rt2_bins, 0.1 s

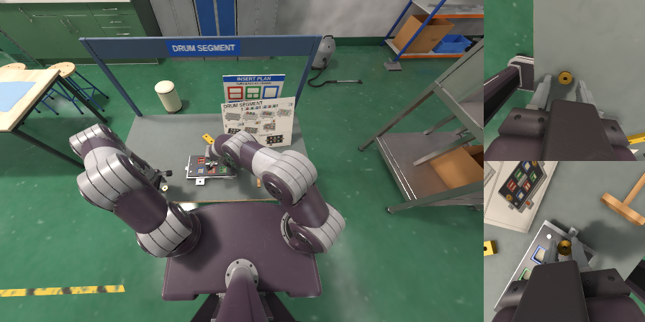R 451 45 83, 29 -33 -90, -74 -68 1, 29. L 320 426 48, 0 0 -100, 100 1 0, 50. Base. Camera 8 2 883, 48 -1 -87, -2 -100 0

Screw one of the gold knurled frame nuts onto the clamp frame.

0 128 128 126 128 128 128 255 128 128 128 128 128 128 118 128 128 128
